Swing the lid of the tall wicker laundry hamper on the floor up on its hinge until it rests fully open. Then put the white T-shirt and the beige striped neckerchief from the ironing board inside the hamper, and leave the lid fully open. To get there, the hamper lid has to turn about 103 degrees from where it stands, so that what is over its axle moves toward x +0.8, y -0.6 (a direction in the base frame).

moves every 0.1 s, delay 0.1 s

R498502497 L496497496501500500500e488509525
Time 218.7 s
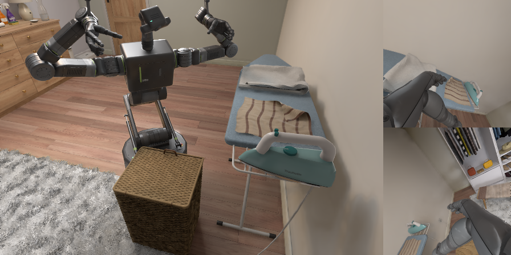C536 R419558474590531468464507407096t515488623i521606624m504606625r487607622l472604602e326592485 L535566551490529405401496509096t515512623i521394624m504394625r487393622l472396602e558607622

R499498498 L496493496501500498500e477505541
R499489500500500499500e521475487 L494483497500500499500e451489578
R497479503e525469486 L494475500e441474589
R497474502e525465488 L494469500e448467569
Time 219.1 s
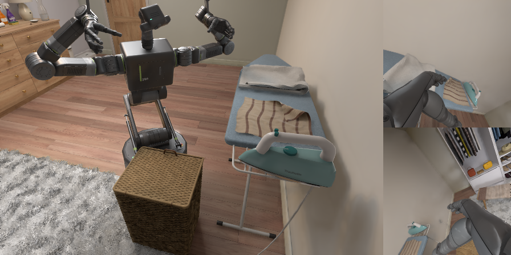C536 R419552476590530468464506407096t515488623i521606624m504606625r487607622l472604602e329589483 L535562552490529405400496509096t515512623i521394624m504394625r487393622l472396602e547600639

R499477497e523465490 L496471496501499499500e463473545
R502483493e522467492 L499477492e471479534
R502486492e519469494 L500480491501499500500e475483531
R501492492501499500500e514473496 L499487491e475487530
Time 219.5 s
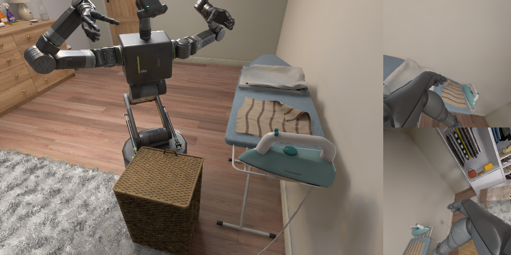C536 R419543475590530468464507407096t515488623i521606624m504606625r487607622l472604602e331583483 L535553551491530405400496508096t515512623i521394624m504394625r487393622l472396602e538583651

R500499494e515480494 L499494493501499500500e478499526
R500504495501500500500 L498499494e483510519
hold
hold
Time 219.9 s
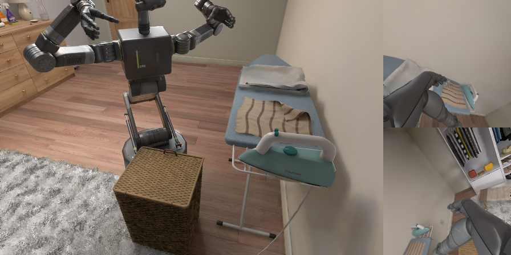C536 R419543474590531468464507407096t515488623i521606624m504606625r487607622l472604602e331582483 L535552551491530405400496508096t515512623i521394624m504394625r487393622l472396602e535578654

R499501498
hold
R499501498
R503502497502498498500
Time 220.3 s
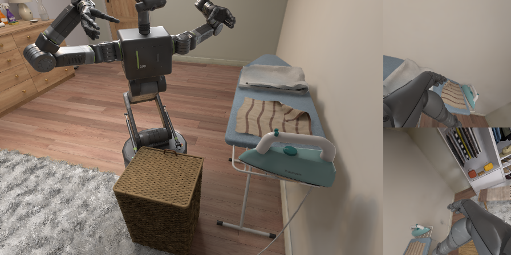C536 R419543475590531468464507407096t515488623i521606624m504606625r487607622l472604602e331582483 L535552551491530405400496508096t515512623i521394624m504394625r487393622l472396602e535578654

R508503496504496496500
R514505496505495494500
R519505496507494492500
R523506496510492490500e522491486
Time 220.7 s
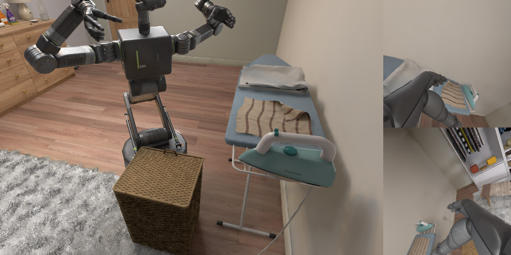C536 R425543474593526475471515406096t515488623i521606624m504606625r487607622l472604602e333584481 L535552551491530405400496508096t515512623i521394624m504394625r487393622l472396602e535578654

R527507496512490487500e521494487
R531508497515489485500e524497485
R534509498518488483500e527501483
R537510499521487481500e528504483
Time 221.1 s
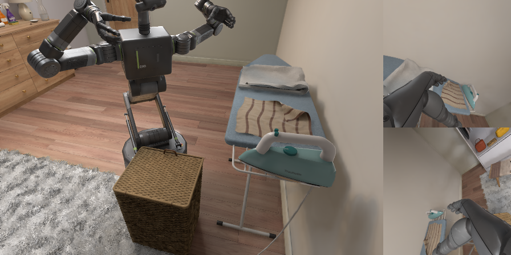C536 R437545475599510493490538408096t515488623i521606624m504606625r487607622l472604602e338588478 L535552551491530405400496508096t515512623i521394624m504394625r487393622l472396602e535578654

R538511499525486479500e528508484
R537510500528486478500e528510485
R536510500532485477500e530515486
R534511499535485476500e531520487
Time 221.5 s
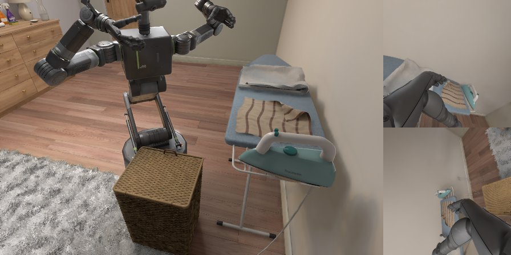C536 R451547476598483508517565426096t515488623i521606624m504606625r487607622l472604602e342595475 L535552551491530405400496508096t515512623i521394624m504394625r487393622l472396602e535578654

R532512497539485475500e531524489
R529512495542485475500e530527491
R525512492545485475500e530530495
R521515488547484475500e530535499
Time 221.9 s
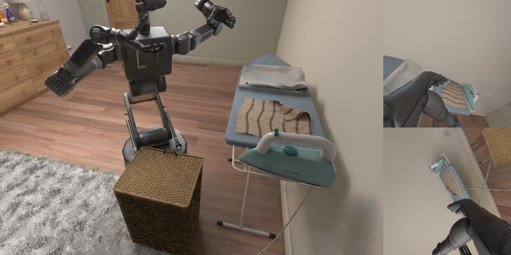C536 R465550475581441504559579484096t515488623i521606624m504606625r487607622l472604602e352612473 L535552551491531405400496508096t515512623i521394624m504394625r487393622l472396602e535578654

R516517484549484474500e529539503
R512522479551485474500e529544508
R507526474552485473500e530549514
R503533470552485472500e529552520
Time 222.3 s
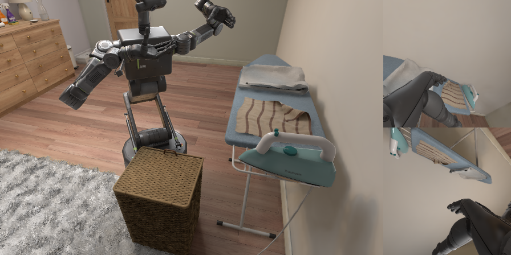C536 R470555469560425473578548539096t515488623i521606624m504606625r487607622l472604602e358625476 L535552551491530405400496508096t515512623i521394624m504394625r487393622l472396602e535578654

R501541468549486471500e518540519
R498551467550486471500e516541525
R494561468549486470500e521551535
R493575470549488469500e526562547
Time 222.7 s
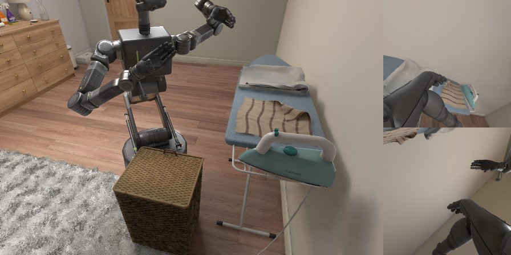C536 R470571459542439432572477565096t515488623i521606624m504606625r487607622l472604602e360638482 L535552551491530405400496508096t515512623i521394624m504394625r487393622l472396602e535578654

R494584478548492470500e526560554
R494589488546495473500e523554559
R493593498544498475500e518546561
R491595507542501477500e515538561
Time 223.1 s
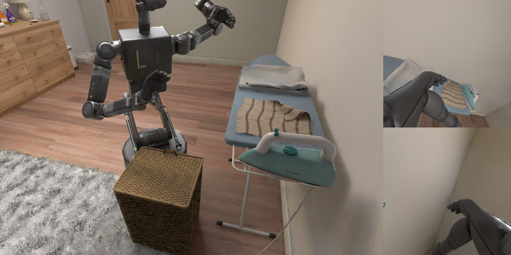C536 R467609452533483407541414531096t515488623i521606624m504606625r487607622l472604602e366662506 L535552551491530405400496508096t515512623i521394624m504394625r487393622l472396602e535578654

R490592516539504480500e512532561
R489589523536506482500e511526560
R488582528533508484500e509520557
R486576532530509486500e508515555
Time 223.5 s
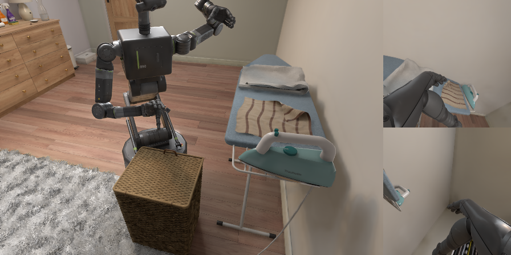C536 R462645461527523407516403481096t515488623i521606624m504606625r487607622l472604602e367672527 L535552551491530405400496508096t515512623i521394624m504394625r487393622l472396602e535578654

R485567535527509488500e507511552
R485560536524510489500e506507549
R485552536521510491500e507504545
R486543534518510493500e506502540
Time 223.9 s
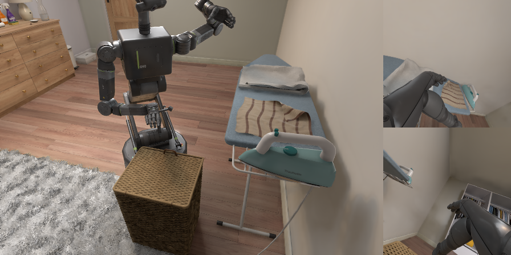C536 R456667474522547414499412452096t515488623i521606624m504606625r487607622l472604602e367674540 L535552551491530405400496508096t515512623i521394624m504394625r487393622l472396602e535578654

R488537531516508495500e505501536
R490529527513507496500e505500530
R491523522510506497500e505499525
R493517516507505498500e505499520
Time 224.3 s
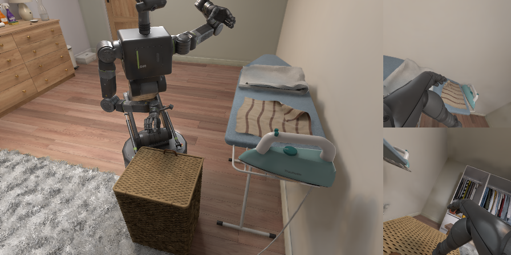C536 R451681487517562423486425436096t515488623i521606624m504606625r487607622l472604602e367675553 L535552551491530405400496508096t515512623i521394624m504394625r487393622l472396602e535578654

R496511509504503499500
hold
R499503500501500500500
hold
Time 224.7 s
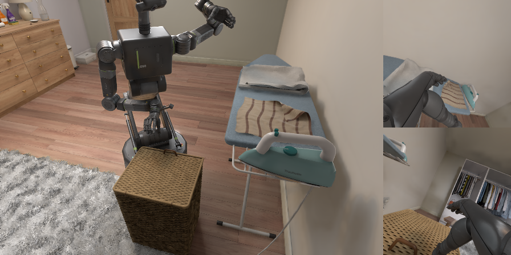C536 R450685491515566426483428433096t515488623i521606624m504606625r487607622l472604602e368674557 L535552551491530405400496508096t515512623i521394624m504394625r487393622l472396602e535578654

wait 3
R499502498
R499504497
hold
hold
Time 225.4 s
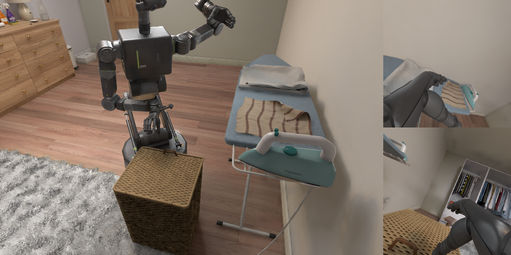C536 R450685491515566426483428432096t515488623i521606624m504606625r487607622l472604602e367674556 L535552551491530405400496508096t515512623i521394624m504394625r487393622l472396602e535578654

hold
R500514500t500502501i500498501m500497500r500497500l500498501
R501528502t500505502i500497501m500498500r500494500l500496502
R501539503t500519504i500491503m500495501
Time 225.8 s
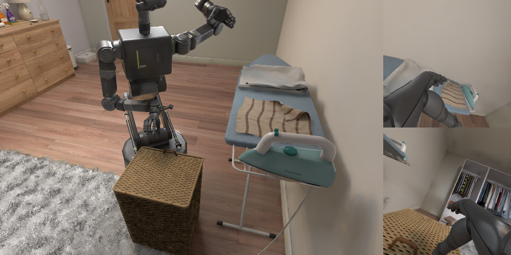C536 R450688491515566426483428432096t515489623i521604625m504605625r488605622l472603603e368674556 L535552551491530405400496508096t515512623i521394624m504394625r487393622l472396602e535578654

R501542504t500502501i500495501m500496500l500499501
R501544504t500501499i500496500m500496500r500495500l500496502
R501544503t500500498i500496499m500494499r500495500l500495503
R500538499t500501499i500498499r500495500l501494503
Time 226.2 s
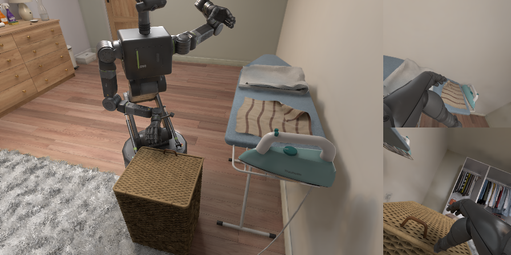C536 R450705493515566426483428433086t515497625i521597626m504600625r488598622l472598605e370675556 L535552551491530405400496508096t515512623i521394624m504394625r487393622l472396602e535578654

R498530494t500503500i500497500m500495500r500495500l500499500
R497518488t500505500m500498500l500498501
R496507485t500519501i500491501m500495501
R496498487t500502500i500499500m500499500
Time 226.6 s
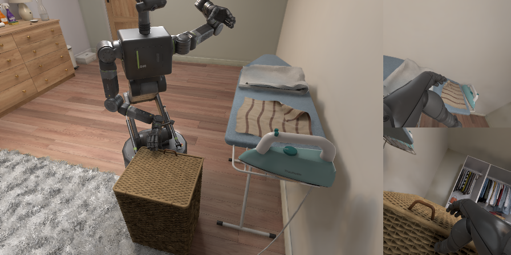C536 R450714490516566426483428433076t515502625i521593626m504594625r488593622l472593608e372675553 L535552551491530405400496508096t515512623i521394624m504394625r487393622l472396602e535578654

R497492490t501513500i500493500m500494500
R498487493t500493499i500503499m500500499
R499485496t500495499m500501500
R500484498t499492499
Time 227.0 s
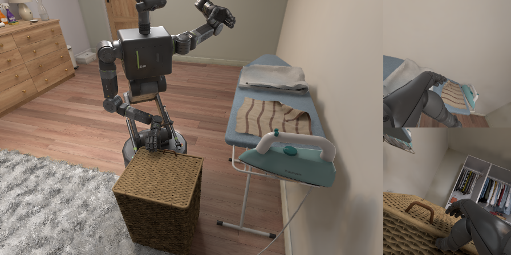C536 R449710487516566426483428432071t515504625i521589626m504591625r488592622l472594608e370675553 L535552551491530405400496508096t515512623i521394624m504394625r487393622l472396602e535578654

R500484496t500498499
R501481490t500501500e501500500
R502476484500501501500t500503500e503501497
R501467481501503502500t500504501
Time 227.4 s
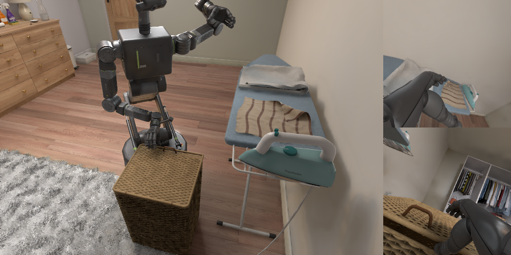C536 R449704486515566427483429432080t515497623i521592625m504592625r488592622l472594608e369675552 L535552551491530405400496508096t515512623i521394624m504394625r487393622l472396602e535578654

R499459481503505504500t500504501i500499500r500498500l500498501
R496451479504507506500t501508501i500496500m500498500r500494500l500494502
R494449478504508508500t501515501i500493501m500497500e522501499
R493450475504508508500t502527499i500487500m500493499e523501483
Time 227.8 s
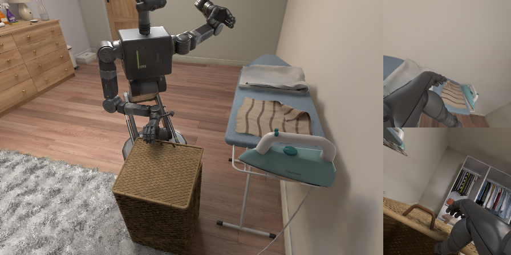C536 R448687478507569428482430431076t514500624i521590625m504592625r488590622l472591609e372675551 L535552551491530405400496508096t515512623i521394624m504394625r487393622l472396602e535578654

R492451471504508508500t502528498i500487500m500493500e525500470
R490454467505508507500t501525496i500489499m500494499e528498469
R489457464506507507500t499488501i500504500m500497501r500496500l501497500e532496473
R489460460507505505500t498479501
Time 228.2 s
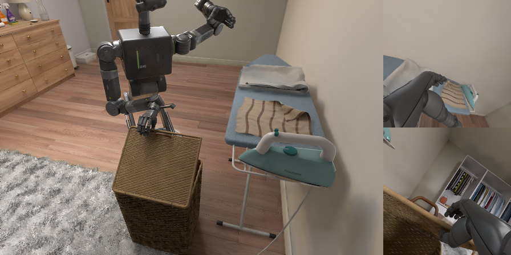C536 R444664466490574433481433428034t516530623i521575625m504583625r488586622l472588610e383675537 L535552551491530405400496508096t515512623i521394624m504394625r487393622l472396602e535578654

R489463456507503503500i500503500m500496501r500494500l500495499e531491469
R487467452508502500500t499492499e521486456
R486471450509501498500r500498500l499500500e517482453
R486476447510500498500t500506500i500498500m500499499r500494500l500496500e517481458
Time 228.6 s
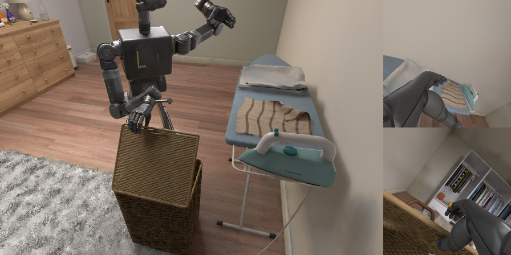C536 R440651451485580441480439423058t515506624i521580625m504580626r488580622l473582609e390671524 L535552551491530405400496508096t515512623i521394624m504394625r487393622l472396602e535578654

R486480446509499498500t501521499i500492499m500496499l500494500e516479462
R486484444509499498500t502536494i500485497m500492498e506475457
R486488443508500498500t504541489i499481496m500490498e496470453
R486493444508500498500t499491502i500506502m500502501r500503500l500502500e487467452
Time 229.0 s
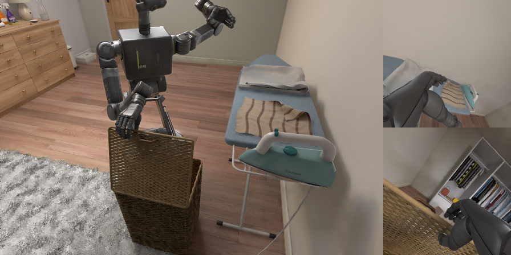C536 R435642430488587453479451415033t515525623i521570624m504575624r488575622l472577609e393663506 L535552551491530405400496508096t515512623i521394624m504394625r487393622l472396602e535578654

R486497447508500498500t498476506i500513503r500503500e488468460
R488501454507500498500t498473505i501513502e496475472
R490503460506500498500t500491500i500504500e503481483
R493505468504500499500t500499500
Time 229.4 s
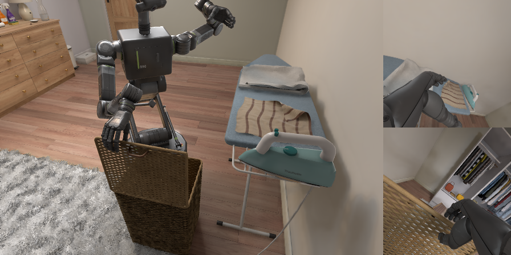C536 R429640408491593464477463410047t515515625i521578626m504576625r488577622l472579609e388648488 L535552551491530405400496508096t515512623i521394624m504394625r487393622l472396602e535578654

R494505473503500499500t500502500i500499500
R495507477503500499500t500502500
R495506479503500499500
R497504486
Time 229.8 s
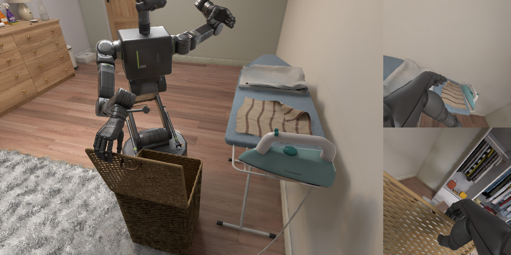C536 R427641399492595469477468408046t515516625i521577626m504577625r488577622l472579609e389644485 L535552551491530405400496508096t515512623i521394624m504394625r487393622l472396602e535578654

hold
hold
hold
hold
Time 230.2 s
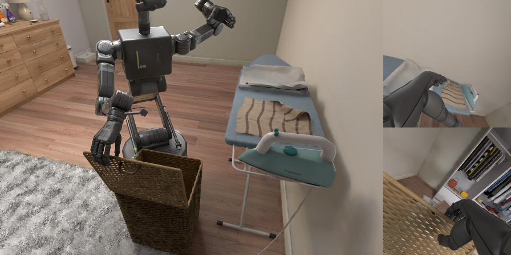C536 R426641396493595470476469408045t515517624i521577626m504577625r488577622l472579609e390643484 L535552551491530405400496508096t515512623i521394624m504394625r487393622l472396602e535578654

R501490501t500497500i500503500m500503500r500503500l500503500 L504501492503503497500
R501477505t500498500i500502500r500502500 L510504489506506494500
R499464513500499500500t500493500i500507500m500507500r500507500l501507500 L517507487508509490500e500530504
R492461521499498498500l501505500 L522509486510511488500e498529507
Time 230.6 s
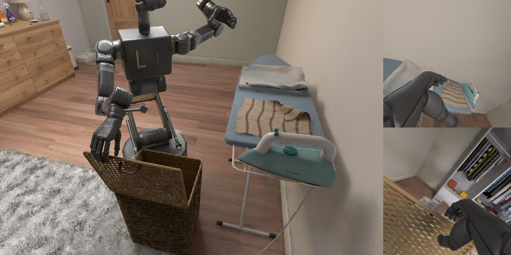C536 R426637397493595470476469408049t515515624i521579626m504579625r488579622l472581609e390641483 L537553550488534407401499512096t515512623i521394624m504394625r487393622l472396602e536581653

R480466530497493494500r500504500l500504500 L523511485511512487500e496525507
R469477535496489490500l500501500 L522511486511512487500
R461487540495486488500e465526519 L521512486511512487500
R458491541495486487500e464525524 L521512487511512487500
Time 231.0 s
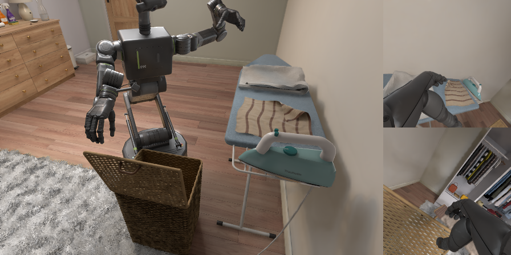C536 R420623409503594466482467407060t515509625i521584626m504584625r488585622l472587609e384645484 L547558546480549415405512529096t515512623i521394624m504394625r487393622l472396602e542587649

R459493542495486488500 L522513487510512486500
R461494540495487489500 L522514487510512487500
R467496533496489491500 L523515486511512487500
R476498523497491493500 L522515486511512487500
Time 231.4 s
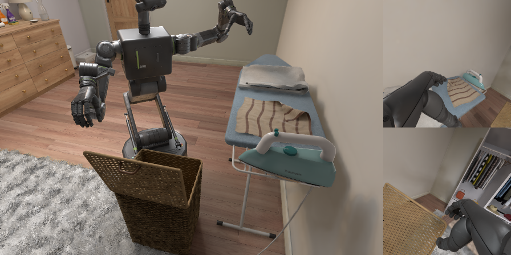C536 R404618426525588461493461408060t515509624i521584626m504584625r488585622l473587609e369655495 L556564543476563426415523548096t515512623i521394624m504394625r487393622l472396602e545588646

R486500511499495496500 L522516485511512486500
L522516486511512487500
R499502499 L521517486510512487500
L521518487510513487500
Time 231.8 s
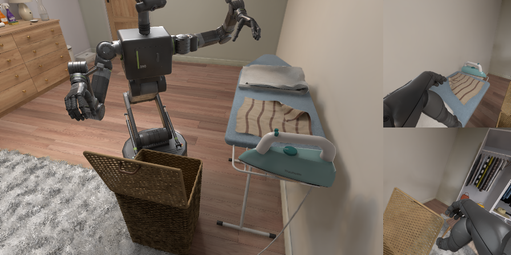C536 R398616433534585461498459409060t515509624i521584626m504584625r488585622l473587609e365658500 L566570539477578441430529565096t515512623i521394624m504394625r487393622l472396602e550589639

L521518487511513487500
L521518487511513487500
L520520486511512486500
L520521486510512486500
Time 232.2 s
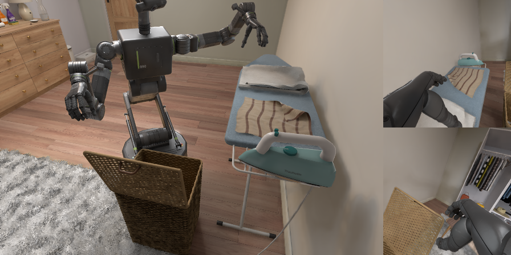C536 R398616433534586461498459409060t515509624i521584626m504584625r488585622l473587609e365658500 L575578535483588457448529580096t515512623i521394624m504394625r487393622l472396602e555590631

L520521487510512487500
R499502498 L521521487510513487500
L521523487511513487500
L521524487511513487500
